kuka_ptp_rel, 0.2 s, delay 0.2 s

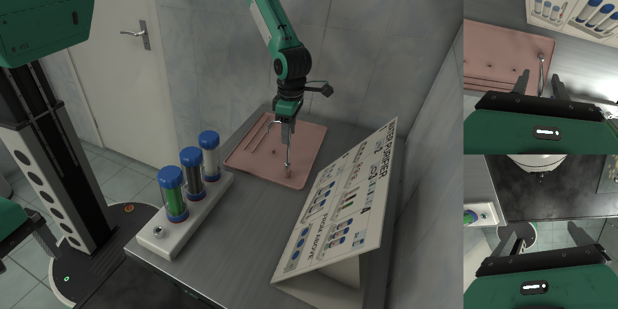R joints 32 74 -42 115 -106 88 -145, 465 -433 1065, 0 0 -100, 0 -100 0, 110. L joints 88 25 -123 72 96 -55 43, 696 193 966, 7 0 -100, -6 -100 0, 48. Torso joints 832. Base. Camera 798 -483 1429, -30 72 -63, 93 38 -1

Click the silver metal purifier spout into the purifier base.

L: PTP_REL {A1 -0.22, A2 0.23, A3 0.14, A4 0.05, A5 0.06, A6 0.37, A7 -0.20}
L: GRIP(0.0)
